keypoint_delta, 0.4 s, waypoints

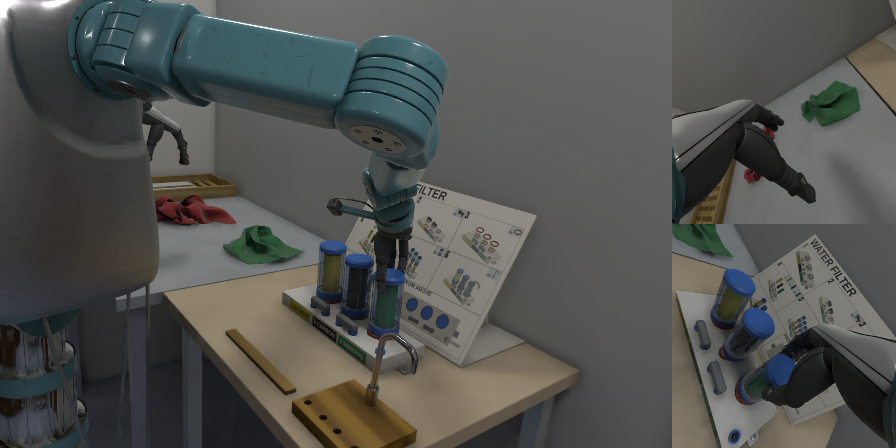R 119 345 866, 0 100 0, 39 0 92, 46, tips 17 15 124, 22 75 125, 4 76 126. L -395 234 1243, 0 100 0, -55 0 -84, 96, tips 15 12 123, 21 -106 124, 4 -106 125. Base. Camera 480, 2 28 96, 100 -7 0

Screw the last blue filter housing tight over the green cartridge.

R502498500511500512491500486t512541486i497473492m500484496 L500500500
